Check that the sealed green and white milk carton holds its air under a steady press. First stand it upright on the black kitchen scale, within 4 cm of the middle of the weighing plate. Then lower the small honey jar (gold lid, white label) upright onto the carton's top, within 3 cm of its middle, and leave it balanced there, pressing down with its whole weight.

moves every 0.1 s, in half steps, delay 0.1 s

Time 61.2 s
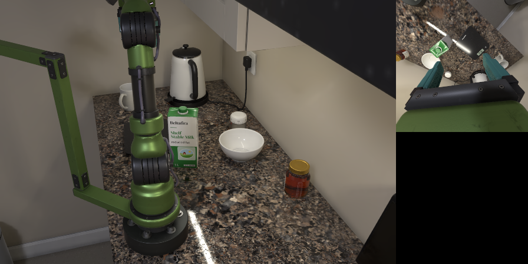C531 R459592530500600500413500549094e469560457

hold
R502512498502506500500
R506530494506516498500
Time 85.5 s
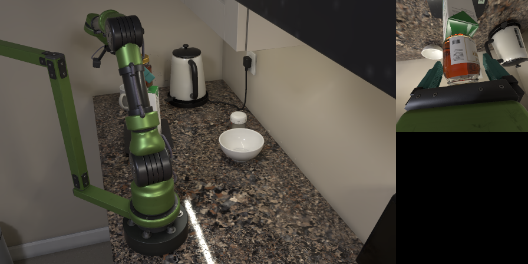C531 R459625553558578523463500593094e459566471

R468456486
R460444483e496500496
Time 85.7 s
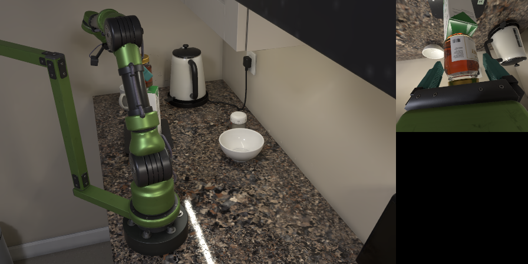C531 R456621552558578523462500593094e458565470

R452436481e498502502
R450432481e492504506
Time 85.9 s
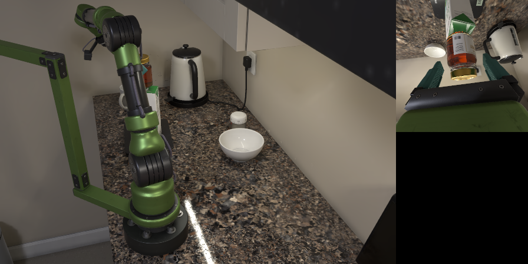C531 R451615550557579523462500593094e458566470

R454436481e490506508
R460446483e488506508
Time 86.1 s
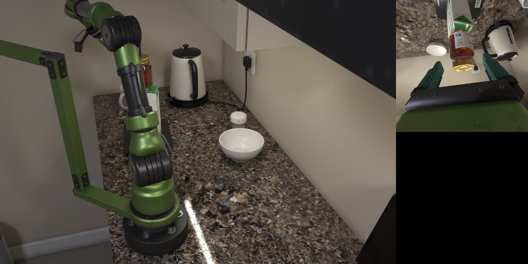C531 R445607548557579523462500593094e457566471

R470460488e488506510
R478472492e492506508
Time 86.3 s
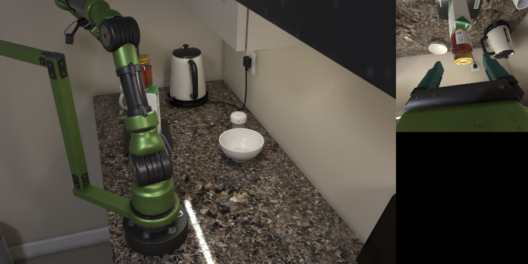C531 R441602546557579523462500593094e455567472

R490484496
hold
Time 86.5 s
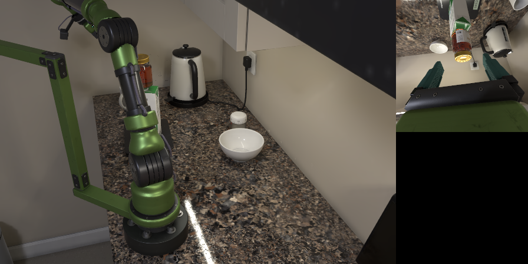C531 R439599545557579523462500593094e455567472

R500500500
hold
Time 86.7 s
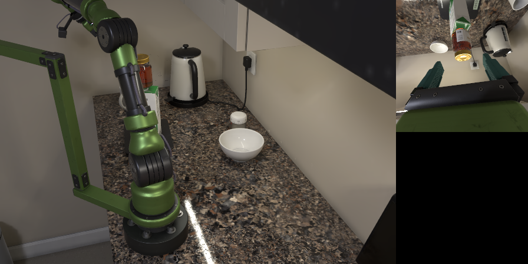C531 R439599545557579523463500593094e455567472

hold
hold
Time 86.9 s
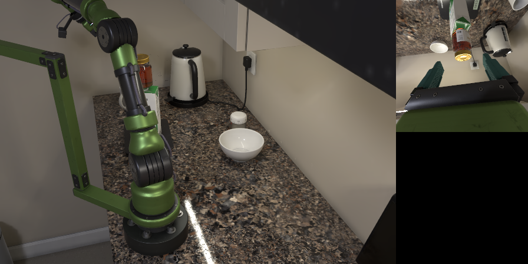C531 R439599545557579523463500593094e455567472

hold
hold
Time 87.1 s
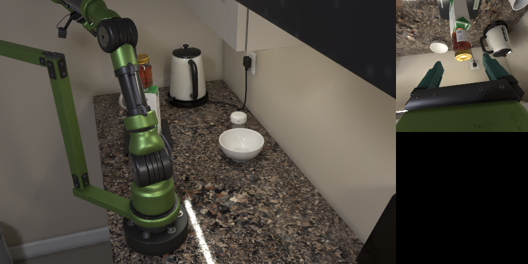C531 R439599545557579523463500593094e455567472

hold
hold
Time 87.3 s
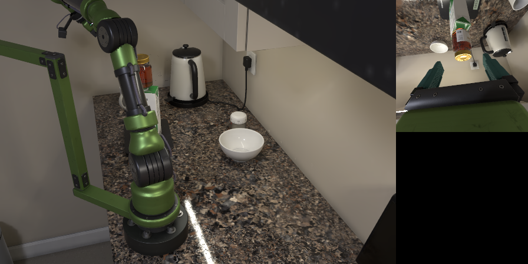C531 R439599545557578523463500593094e455567472

done
